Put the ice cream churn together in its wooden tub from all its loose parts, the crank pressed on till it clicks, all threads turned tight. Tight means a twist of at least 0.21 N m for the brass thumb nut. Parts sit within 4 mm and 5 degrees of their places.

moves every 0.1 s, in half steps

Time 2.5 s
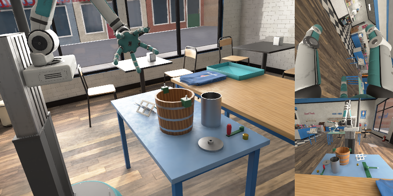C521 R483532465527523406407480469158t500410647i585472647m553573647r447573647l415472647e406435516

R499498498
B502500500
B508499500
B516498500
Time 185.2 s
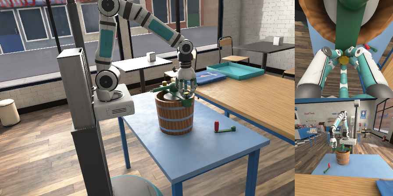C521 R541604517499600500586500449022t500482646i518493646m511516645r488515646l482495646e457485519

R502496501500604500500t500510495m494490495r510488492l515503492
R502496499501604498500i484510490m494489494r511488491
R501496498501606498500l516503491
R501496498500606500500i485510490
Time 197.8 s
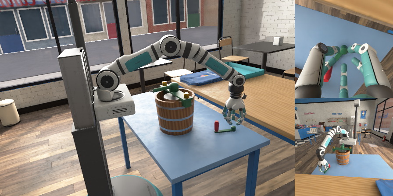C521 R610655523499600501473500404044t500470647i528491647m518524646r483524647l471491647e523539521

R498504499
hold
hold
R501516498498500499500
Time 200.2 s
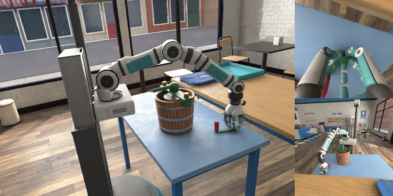C521 R610663523500600500473500404018t500483645i517495646m510514646r490514646l483495646e524543521

R498430499
R499416498
R499402498
R498398499
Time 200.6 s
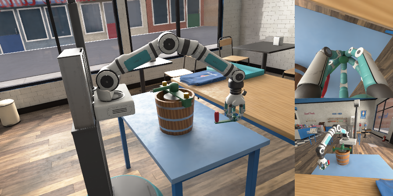C521 R610646523501600500473500404018t500483645i517495646m510514646r489514646l483495646e520533521

R498394499
R500394500
R500394500
R498394499
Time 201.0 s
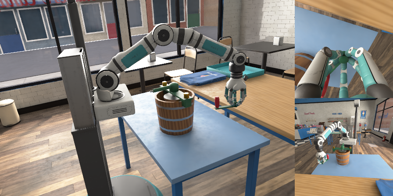C521 R610623523501600500473500404018t500483645i517495646m510514646r489514646l483495646e514523521

R498394499
R498396499
R498404499i476506485m486482487r516481485l525505484
R498414499
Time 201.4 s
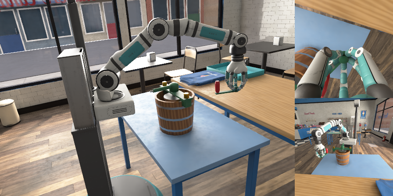C521 R610601523501600500473500404018t500483645i517495646m510514646r489514646l483495646e509516521

R499434498
R499454498
R498476499
hold
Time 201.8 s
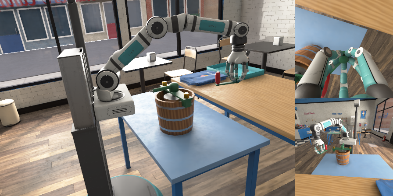C521 R610590523500600500473500404018t500483645i517494646m510514646r490514646l483495646e508515521

hold
hold
B498500500
B492500500
B484500500
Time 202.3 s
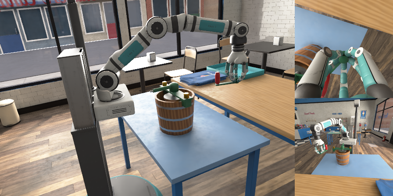C521 R609591523500600500473500404018t500483645i517494646m510514646r490514646l483495646e507515521

B474500500
B466500501
B458500501
B452500500
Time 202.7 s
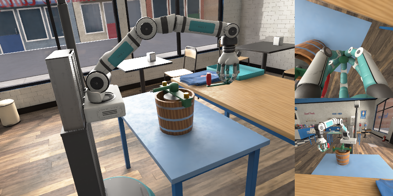C521 R595590520500600500473500404018t500483645i517494646m510514646r490514646l483495646e493514518

Ri477508485m486483487l525504484 B446500500
B441500500
B436500501
B433500501
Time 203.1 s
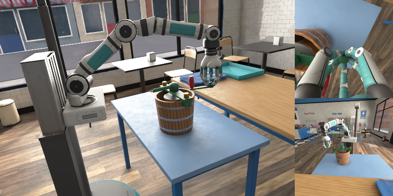C521 R570590514500600500473500404018t500483645i517495646m510514646r490514646l483495646e468515512

B431500501
R499498498 B431500500
B431500500
B432500500
